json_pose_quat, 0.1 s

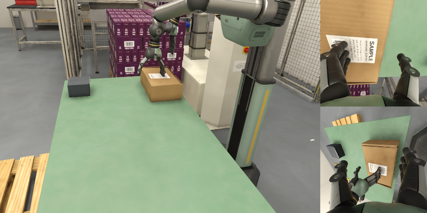R 466 -201 227, 43 1 -90, -90 -2 -43, 126, tips 0 -75 145, 23 74 147, 0 74 147, -23 74 147. L 563 -50 117, 9 1 -100, 100 3 9, 119, tips 0 69 145, 23 -68 146, 0 -68 147, -23 -68 147. Base. Camera 838 1181 587, -23 -85 -48, -97 24 4
{"right": {"position": [0.466, -0.201, 0.227], "rotation": [0.158, -0.696, 0.684, -0.151], "gripper": 0.126, "thumb": [0.000, -0.075, 0.145], "index": [0.023, 0.074, 0.147], "middle": [0.000, 0.074, 0.147], "ring": [-0.023, 0.074, 0.147]}, "left": {"position": [0.563, -0.050, 0.117], "rotation": [0.030, 0.695, 0.717, 0.036], "gripper": 0.119, "thumb": [0.000, 0.069, 0.145], "index": [0.023, -0.068, 0.146], "middle": [0.000, -0.068, 0.147], "ring": [-0.023, -0.068, 0.147]}, "base": [0.000, 0.000, 0.000]}

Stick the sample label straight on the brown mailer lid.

{"left": {"position": [0.553, -0.050, 0.121], "rotation": [0.032, 0.695, 0.717, 0.039], "gripper": 0.120, "ring": [-0.023, -0.067, 0.147]}}
